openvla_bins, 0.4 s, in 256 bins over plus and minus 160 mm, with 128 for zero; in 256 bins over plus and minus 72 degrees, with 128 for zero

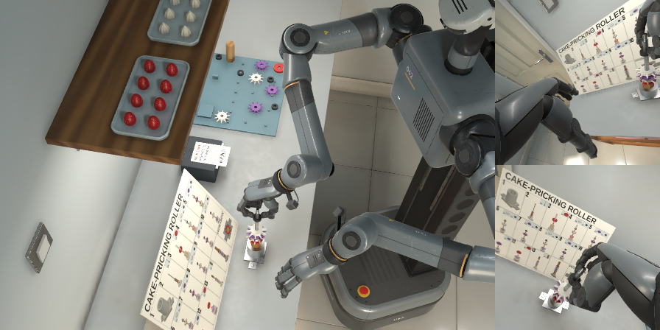R 25 137 1622, -4 72 70, -96 -21 17, 7, tips 17 29 108, 25 61 109, 6 44 68, -13 41 61. L 137 275 1488, -2 56 83, 96 -22 17, 96, tips 17 13 122, 29 -106 123, 6 -107 125, -18 -107 121. Base. Camera 2437, 1 -56 -83

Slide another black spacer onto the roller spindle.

128 149 161 127 128 128 0 128 128 128 128 128 128 128 128 128 128 128 128 128 128 128 128 128 128 255 128 128 128 128 128 128 128 128 128 128 128 128 128 128 128
